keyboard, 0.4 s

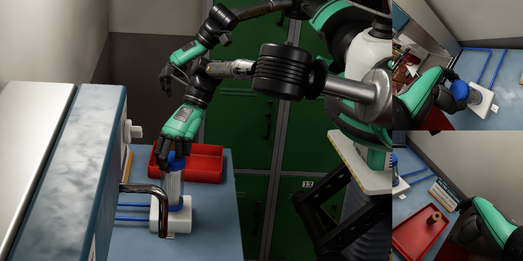R 1 665 1508, 1 100 0, -98 1 -21, 63, tips 15 8 125, 24 85 126, 6 85 125, -10 40 66, -22 40 59. L -14 717 1217, 0 100 0, 55 0 83, 49, tips 16 -15 124, 24 -79 125, 6 -79 125, -10 -40 63, -21 -39 57. Base. Camera 885, 3 46 89, 100 -5 0

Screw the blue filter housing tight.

L> f1 e47 x15 thumb 1 -2 -1 index 0 2 -1 middle 0 1 0 ring 0 0 -3 little 0 0 -2
